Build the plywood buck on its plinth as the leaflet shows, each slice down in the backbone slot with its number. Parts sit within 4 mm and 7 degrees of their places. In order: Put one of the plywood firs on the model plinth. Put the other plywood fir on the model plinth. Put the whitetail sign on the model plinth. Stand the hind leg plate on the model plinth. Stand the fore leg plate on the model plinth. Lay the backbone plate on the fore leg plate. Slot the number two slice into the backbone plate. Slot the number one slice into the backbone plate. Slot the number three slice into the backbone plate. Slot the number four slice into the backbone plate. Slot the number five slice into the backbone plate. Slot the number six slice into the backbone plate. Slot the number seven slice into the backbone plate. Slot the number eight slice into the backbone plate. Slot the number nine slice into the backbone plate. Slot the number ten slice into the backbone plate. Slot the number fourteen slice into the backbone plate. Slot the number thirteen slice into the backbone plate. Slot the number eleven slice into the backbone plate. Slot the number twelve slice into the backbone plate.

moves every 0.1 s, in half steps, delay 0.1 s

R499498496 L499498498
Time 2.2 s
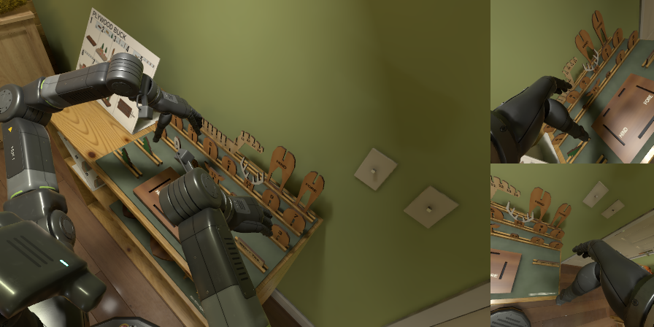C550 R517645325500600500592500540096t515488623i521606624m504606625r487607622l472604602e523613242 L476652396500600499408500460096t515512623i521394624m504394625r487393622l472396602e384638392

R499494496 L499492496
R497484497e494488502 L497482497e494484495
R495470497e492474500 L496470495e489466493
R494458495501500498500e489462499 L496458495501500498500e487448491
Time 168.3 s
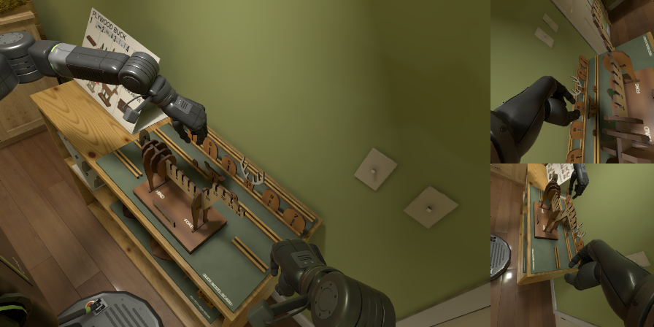C550 R536638296500600500480500598005t515533624i516561626m506544574r490540566l479539560e515610204 L489651391512599513403509522005t515467625i515438625m506456574r490460566l479461559e384614410

L543524531494462500500
L541526531494462500500
L541528531494462500500
L540530530496462501500
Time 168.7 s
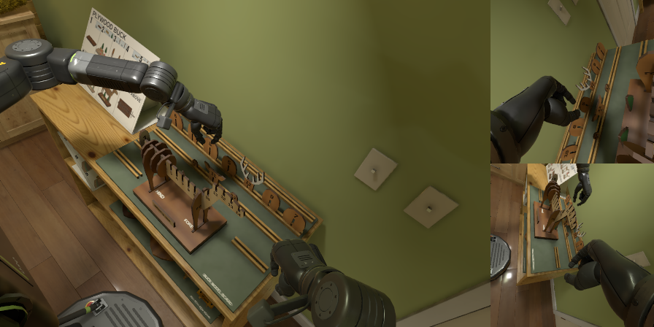C550 R536638296500600500480500598005t515533624i516561626m506544574r490540566l479539560e515610204 L498657398507599510400508494005t515467625i515438625m506456574r490460566l479461559e393617408

L540532528496462501500
L537536526494462500500
L537538526494462500500
L533540526494462502500
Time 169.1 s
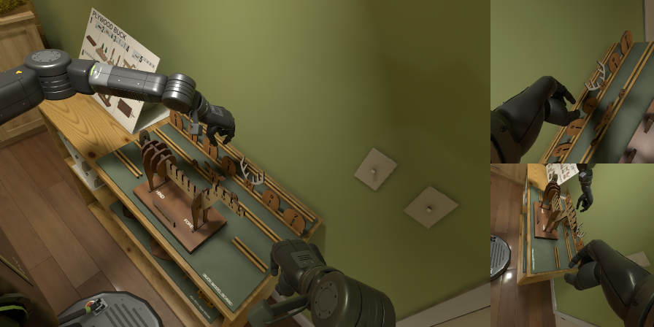C550 R536638296500600500480500598005t515533624i516561626m506544574r490540566l479539560e515610205 L507664404504600507406506467005t515467625i515438625m506456574r490460566l479461559e404620404

L530544522494462502500e547514469
L525548520494464500500e547514469
L521550514496466499500
L511546509496468501500
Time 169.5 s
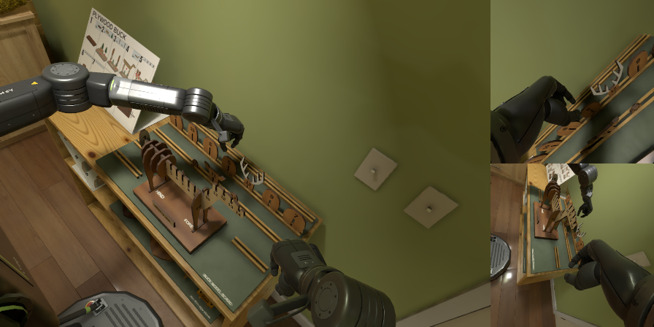C550 R536638296500600500480500598005t515533624i516561626m506544574r490540566l479539560e515610204 L514674408501600502418502442005t515467625i515438625m506456574r490460566l479461559e414623397

L506538505496474501500
L501518504500486500500
hold
hold
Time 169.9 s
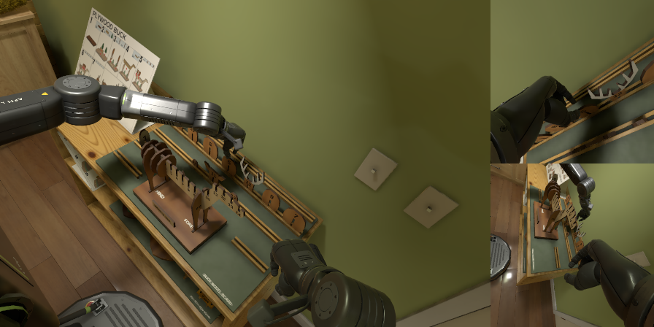C550 R536638296500600500480500598005t515533624i516561626m506544574r490540566l479539560e515610204 L517682410500600499430500428005t515467625i515438625m506456574r490460566l479461559e419627392

hold
L494512500
L493524498498498499500
L493528498
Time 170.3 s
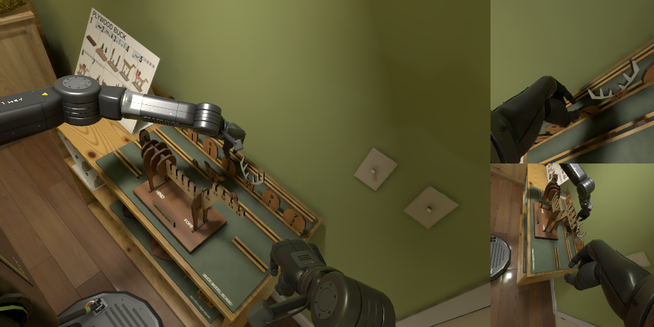C550 R536638296500600500480500598005t515533624i516561626m506544574r490540566l479539560e515610204 L517683410500600500430500428005t515467625i515438625m506456574r490460566l479461559e419627392

L496522499
L496514499
hold
hold
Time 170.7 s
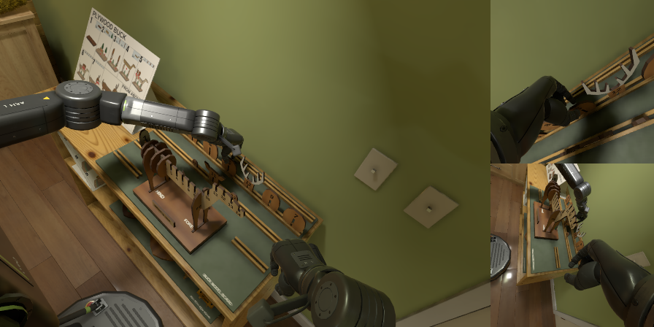C550 R536638296500600500480500598005t515533624i516561626m506544574r490540566l479539560e515610204 L516688410500600499431499428005t515467625i515438625m506456574r490460566l479461559e419630392

Lt500496499i500502500
Lt500494499i501505500
hold
Lt500496500i501505500
Li500505500
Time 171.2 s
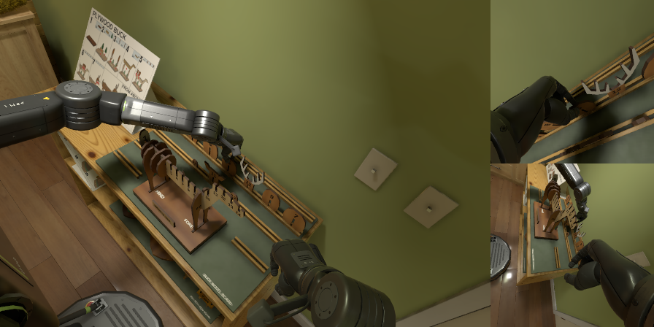C550 R536638296500600500480500598005t515533624i516561626m506544574r490540566l479539560e515610204 L516688410501600499431500428000t515462624i516442625m506456574r490460566l479461559e419630392

Lt500501500i500502500
Lt501496498i501505498m500500498r500500499l500500499
Lt501493497i501506497m500500497r500500497l501500497
Lt501491498i501506498m500500497
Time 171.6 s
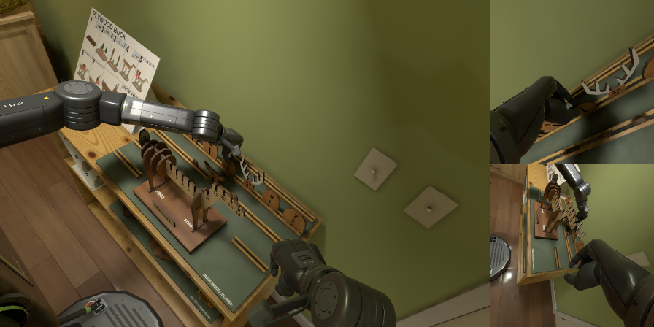C550 R536638296500600500480500598005t515533624i516561626m506544574r490540566l479539560e515610204 L516688410501600499431500428000t515463624i516444626m506456574r490460565l478461559e419630392

Lt500493498m500500497r500500497l501499497
Lm500500497r500500497
Li501507497m500500497l500500498
Lm500500497r500500497l500500498
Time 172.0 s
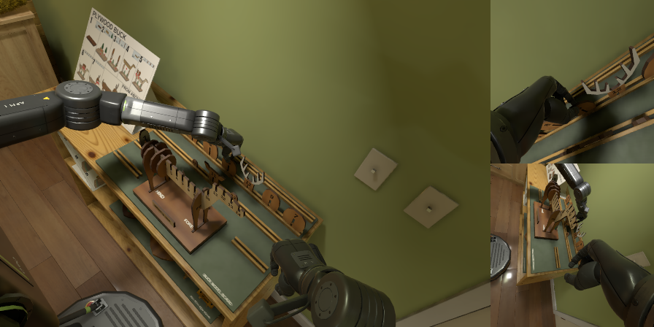C550 R536638296500600500480500598005t515533624i516561626m506544574r490540566l479539560e515610204 L516688410501600499431500428000t515461624i516444626m506456570r490460561l479460555e419630392

L498494499
L498476499i501506498m500500497r499499498l500499498
L498456499500502500500
L493438498500516500500
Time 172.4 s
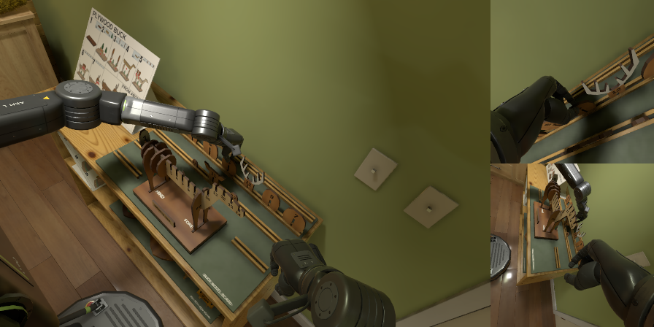C550 R536638296500600500480500598005t515533624i516561626m506544574r490540566l479539560e515610204 L516686409500600499431500428000t515461624i516444625m506456567r490460559l479460553e419629392

L488432493500530500500i501507498m500499499r500498499e475466527
L482428489499536498500e468464531
L476430484499538498500
L471430480499538498500
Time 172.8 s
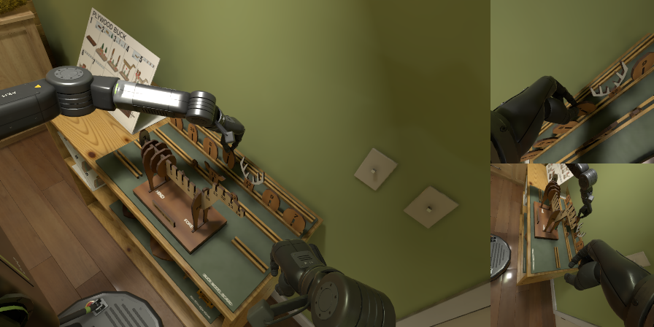C550 R536638296500600500480500598005t515533624i516561626m506544574r490540566l479539560e515610204 L514673408501600499419500441000t515461624i516444625m506455565r490458557l479459552e414623397

L468434476499538498500
L467438473499538498500
L464438471499538498500
L462442472499538498500
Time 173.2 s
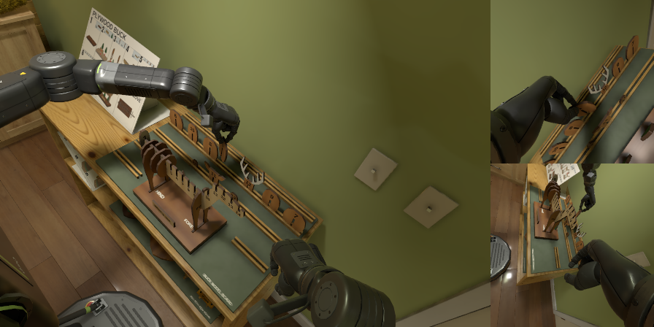C550 R536638296500600500480500598005t515533624i516561626m506544574r490540566l479539560e515610204 L508659403502600499406502466000t515461624i516444625m506455565r490457557l479459552e405618403

L458442471498538499500
L457446469498538499500e467482514
L457446467499538498500e472478513
L454448466499538498500
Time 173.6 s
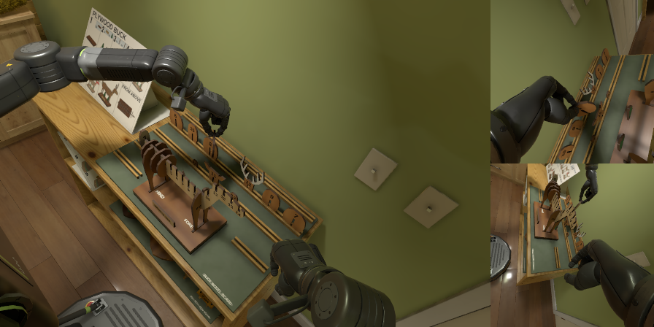C550 R536638296500600500480500598005t515533624i516561626m506544574r490540566l479539560e515610204 L500648397503600498400503493000t515461624i516444625m506455565r490457557l479459552e397615407

L454452464500538500500
L454452464498538499500
L452456465498538499500
L449460461500538500500
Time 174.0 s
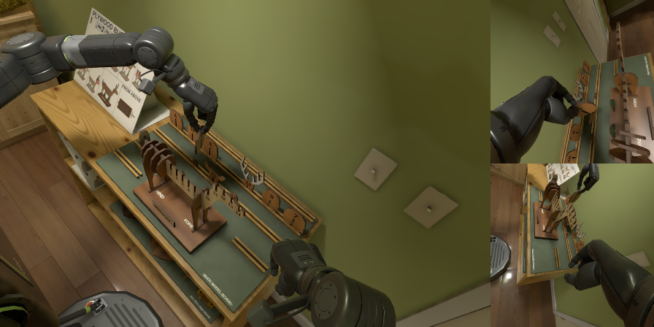C550 R536638296500600500480500598005t515533624i516561626m506544574r490540566l479539560e515611205 L491637389504600498402504521000t515461624i516444625m506455565r490457557l479459552e392612409

L446468460500536500500
L445478458498536499500
L446492460498536499500
L459512469500532500500
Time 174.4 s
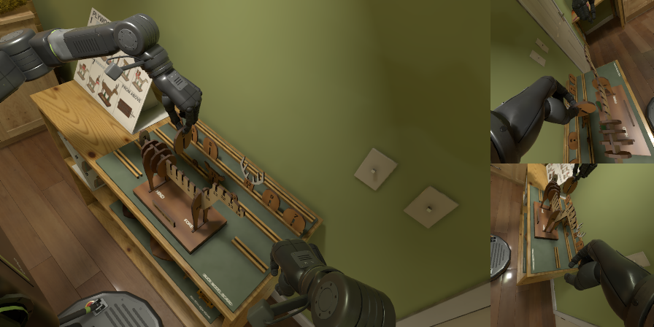C550 R536638296500600500480500598005t515533624i516561626m506544574r490540566l479539560e515611205 L480631381505600497412506547000t515461624i516444625m506455565r490457557l479459552e387612410

L473526481500526500500e488518502
L485528492498516501500e492514500
L493520498498510501500
hold
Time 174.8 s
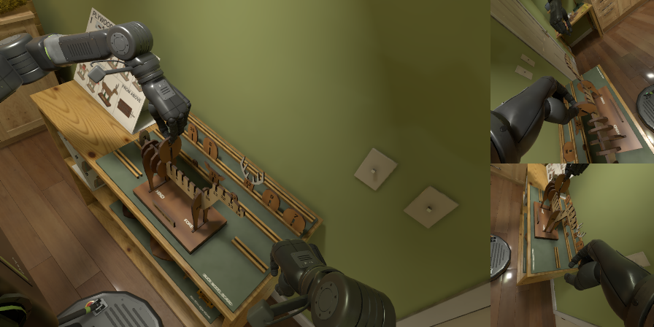C550 R536638296500600500480500598005t515533624i516561626m506544574r490540566l479539560e515610204 L474635376505600496422506563000t515461624i516444625m506455565r490457557l479459552e384615410

L498502499500502500500
Lt502494498
hold
hold
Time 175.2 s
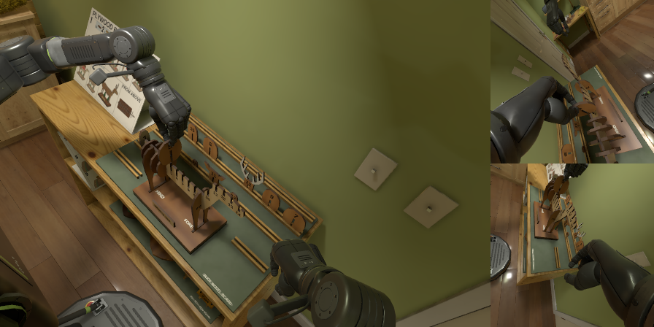C550 R536638296500600500480500598005t515533624i516561626m506544574r490540566l479539560e515610204 L475636376504600495424506565000t515461624i516444625m506455565r490457557l479459552e384616410

L500498500499498502500
L503500497499498504500
L503506497
L500512500
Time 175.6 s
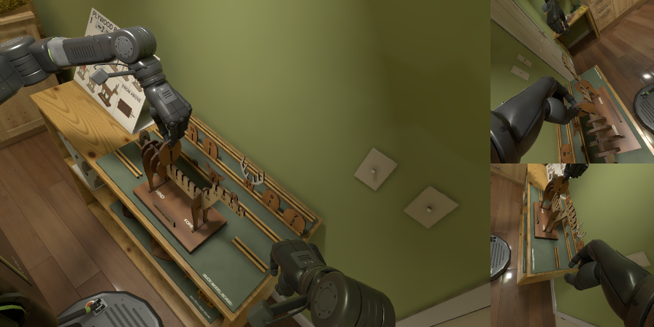C550 R535638296500600500480500598005t515533624i516561626m506544574r490540566l479539560e515610204 L475636375503600495423505564000t515461624i516444625m506455565r490457557l479459552e386616410

L496518499
L494522500
L496524501
L498524501
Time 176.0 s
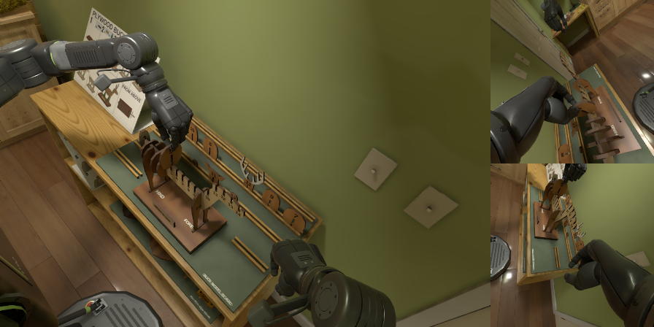C550 R536638296500600500480500598005t515533624i516561626m506544574r490540566l479539560e515610204 L475640375502600495423505564000t515461624i516444625m506455565r490457557l479459552e385618410

L498524499
L496524499
L496514501
hold
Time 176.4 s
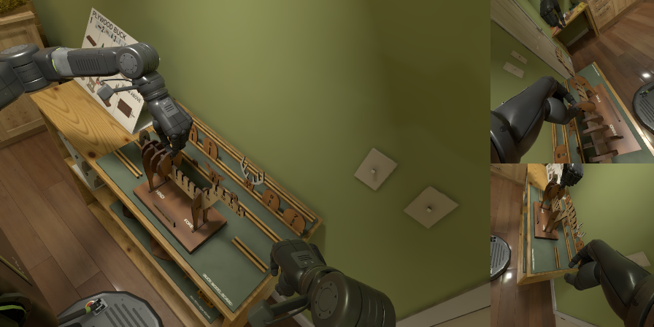C550 R536638296500600500480500598005t515533624i516561626m506544574r490540566l479539560e515610204 L475646375502600495423505564000t515461624i516444625m506455565r490457557l479459552e384621410

hold
hold
L498504499500504500500
L498510499500508500500
L498518499
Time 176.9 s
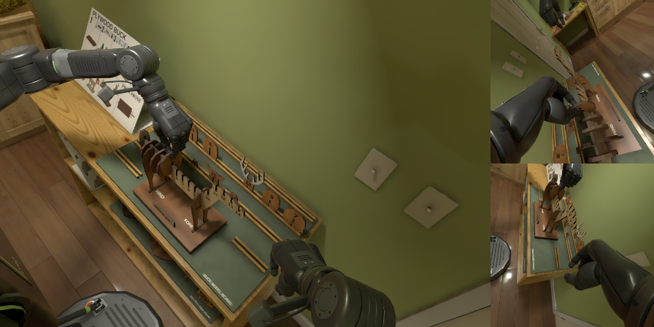C550 R536638296500600500480500598005t515533624i516561626m506544574r490540566l479539560e515610204 L475647375502600495424505565000t515461624i516444625m506455565r490457557l479459552e385622410

L498520501
L496520501
L496520501
L496518499
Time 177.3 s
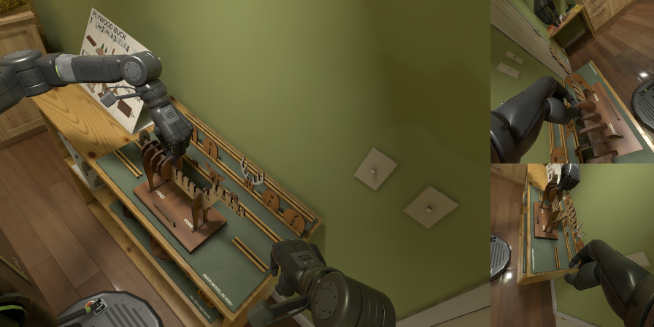C550 R536638296500600500480500598005t515533624i516561626m506544574r490540566l479539560e515610204 L476651375502600495425505567000t515461624i516444625m506455565r490457557l479459552e385624409

L498514499t500495499i501505499
L498508499t500498500i500502500
Lt500501500i500499500
Lt500502500
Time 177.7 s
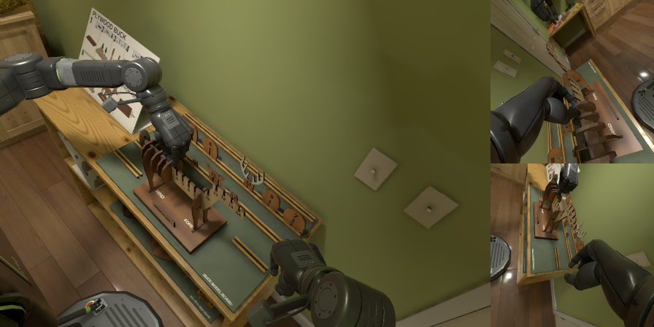C550 R536638296500600500480500598005t515533624i516561626m506544574r490540566l479539560e515610204 L476654375502600495425505566000t515461624i516444626m506455565r490457557l479459552e384626409

Lt500503499i500499499
Lt500503500i499498500
hold
Lt501503501i500498500
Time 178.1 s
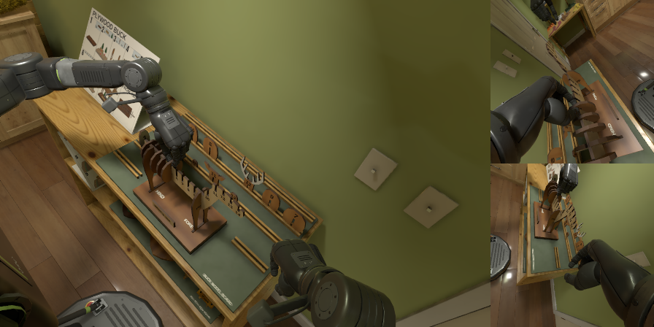C550 R536638296500600500480500598005t515533624i516561626m506544574r490540566l479539560e515610204 L475655375502600495425505566000t515463623i516443625m506455565r490457557l479459552e384626409

Li500498500
hold
Lt500503501
hold
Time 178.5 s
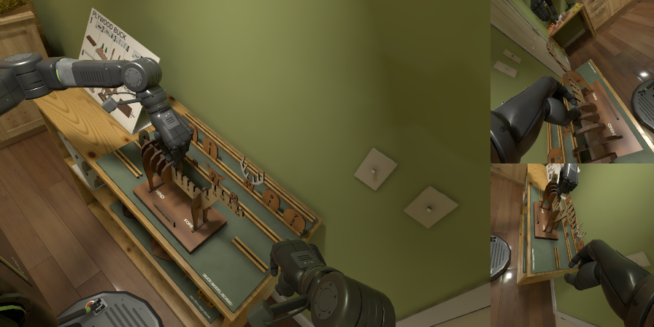C550 R536638296500600500480500598005t515533624i516561626m506544574r490540566l479539560e515610204 L475654375502600495425505566001t516464624i516441625m506455565r490457557l479459552e384626409

hold
hold
L497478503500496500500t500504500i500499500
L497454509502490501500e500466506
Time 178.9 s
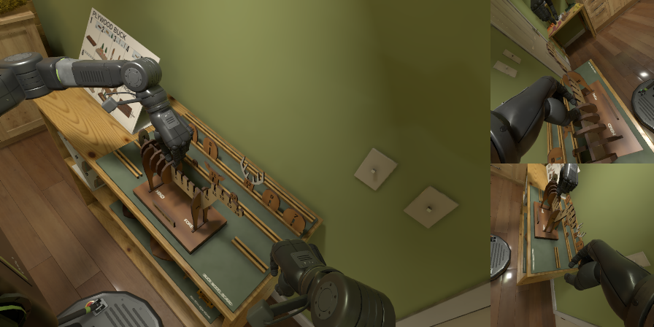C550 R535638296500600500480500598005t515533624i516561626m506544574r490540566l479539560e515610204 L475654375502600495425505566002t515465624i516441625m506455565r490457557l479459552e384626409

L495440531504478501500t500501500m500500502r500500502l500500502
L489448553506468500500m500499504r500502503l500500503
L487464573506462500500i500499500m500501506r500501503l500501503
L488484585509460501500m500500504
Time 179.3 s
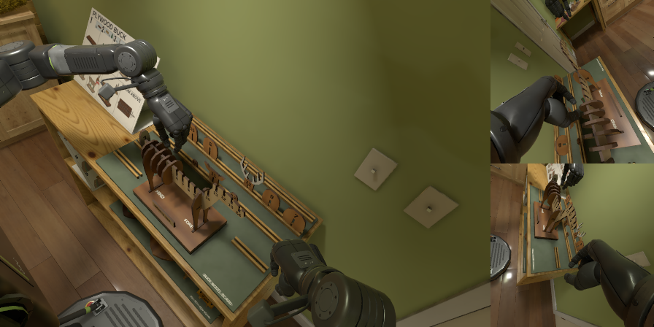C550 R536638296500600500480500598005t515533624i516561626m506544574r490540566l479539560e515610205 L475645381502600498416502555006t515468624i516440625m506455567r490458559l478459554e382619411

L488500590509460501500r500500502l500500502
L489508589509462501500m500500502l500500502
L489516587509462501500i499500500r500500502
L488520585509462501500r500500502l500500502
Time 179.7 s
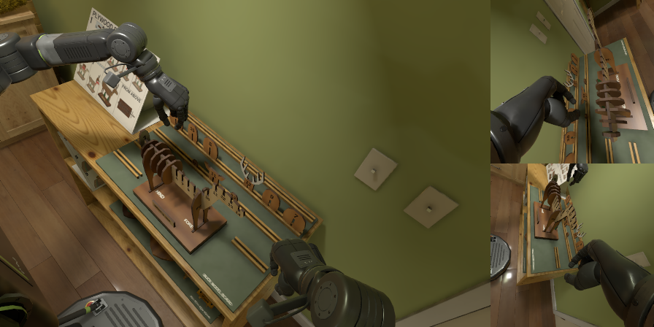C550 R535638296500600500480500598005t515533624i516561626m506544574r490540566l479539560e515610205 L473644400500600504404499529005t515467624i516439625m506455571r490459562l478460557e375616412

L488524583509462501500m500500502r500500502e482494501
L488526583509462501500r500500502l501500501
L490530583509462501500m500501501
L490536583509460501500m500501501r500501501l501501501
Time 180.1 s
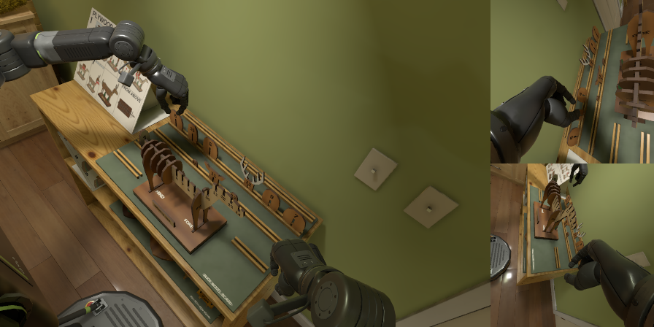C550 R536638296500600500480500598005t515533624i516561626m506544574r490540566l479539560e515610205 L471649418497599509400496501005t515467624i515439625m507456573r490459564l478460559e372616412

L490536578509462501500r500501501
L490538576509462501500
L489542574509462501500
L489548574511462501500
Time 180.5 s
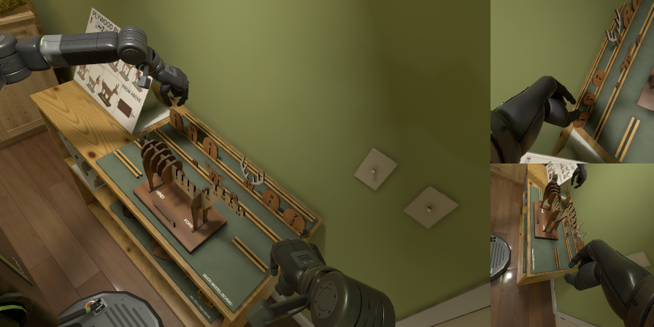C550 R535638296500600500480500598005t515533624i516561626m506544574r490540566l479539560e515610205 L469657436492599513404496472005t515467624i515439625m507457574r490460566l479461560e372618412

L492550571511462501500
L493556565509462501500
L492562557509462501500
L495560545509466501500
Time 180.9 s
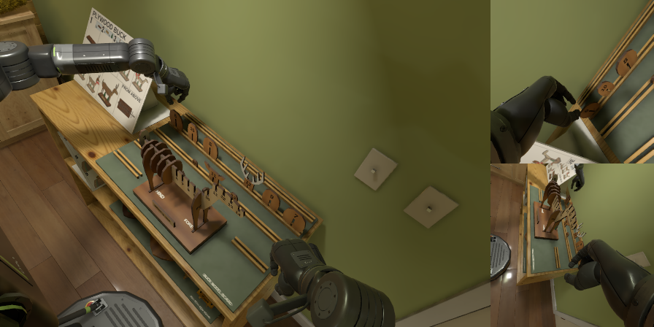C550 R535638296500600500480500598005t515533624i516561626m506544574r490540566l479539560e515610204 L467668451486598516416497446005t515467624i515439625m507457574r490460566l479461560e376622411

L497554530507472502500e527518492
L498542513506480500500e519512494
L497524503
L498508501502496499500
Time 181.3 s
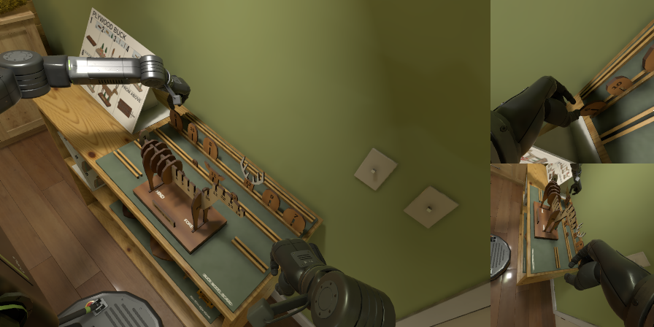C550 R536638296500600500480500598005t515533624i516561626m506544574r490540566l479539560e515610204 L466680458482597517429499429005t515467624i515439625m507457574r490460566l479461560e382626410

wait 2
L498498499
hold
L496504499
L494516500
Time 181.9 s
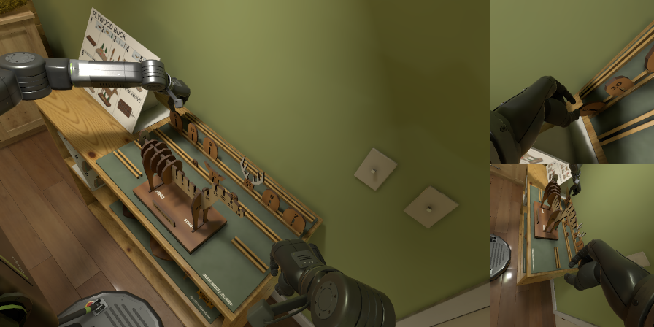C550 R536638296500600500480500598005t515533624i516561626m506544574r490540566l479539560e515610204 L466681458481597518430500428005t515467624i515439625m507457574r490460566l479461560e382626409

L493524498
L495524497
L498516499
L498506501
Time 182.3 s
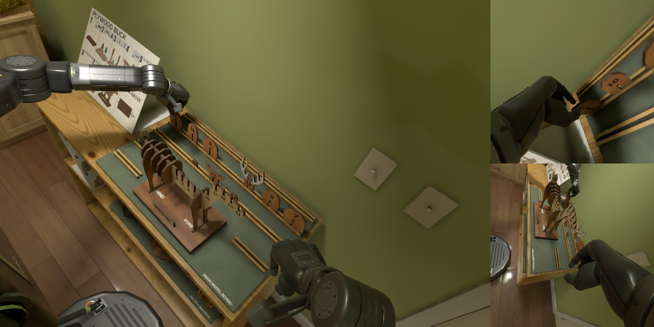C550 R536638296500600500480500598005t515533624i516561626m506544574r490540566l479539560e515610204 L466686458481597517431500428005t515467624i515439625m507457574r490460566l479461560e382628409

hold
hold
Lt500496500i501505500
hold
Lt500496500i501505500
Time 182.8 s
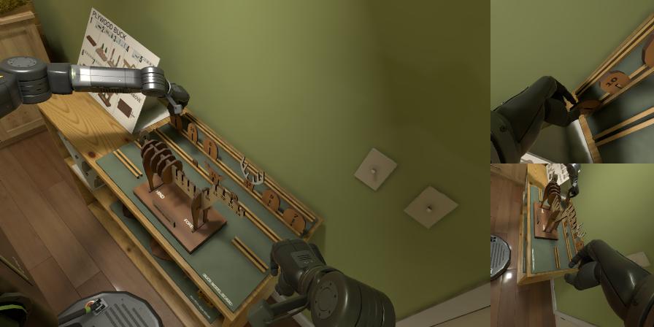C550 R536638296500600500480500598005t515533624i516561626m506544574r490540566l479539560e515610204 L466687458481597518431500428003t515467624i516440626m507457574r490460566l479461560e382629409

Lt499496500i500505500
Li500505500
Lt500499499i500503499
Lt501495498i501506497m500500498r500500498l500500498
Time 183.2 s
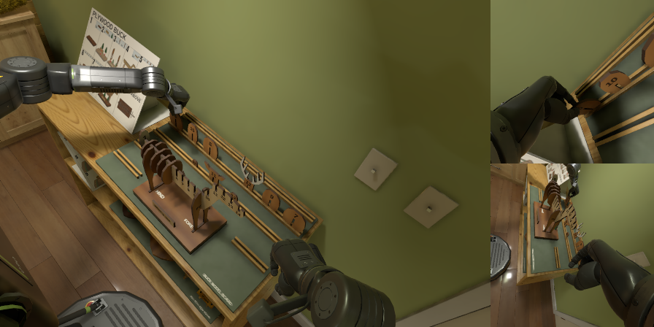C550 R536638296500600500480500598005t515533624i516561626m506544574r490540566l479539560e515610204 L466686458481597518430500428000t515463625i516445626m507457574r490460566l479461560e382629409

Lt501493498i501506497m500500497r500500497
Lt501492498i501507498m500500497r500500497l501500497
Lm500500497r500500497
Lm500500497r500500497l501499497
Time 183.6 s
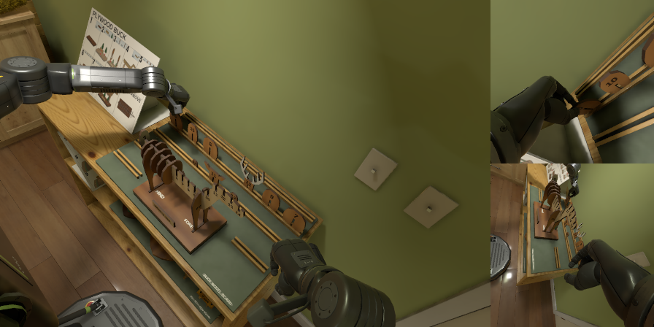C550 R536638296500600500480500598005t515533624i516561626m506544574r490540566l479539560e515610204 L466687458481597518430500428000t515462624i516445625m507456572r490460563l479461557e382629409

Lm500500497r500500497
hold
L498486499m500500497r500499498l500499498
L498468499
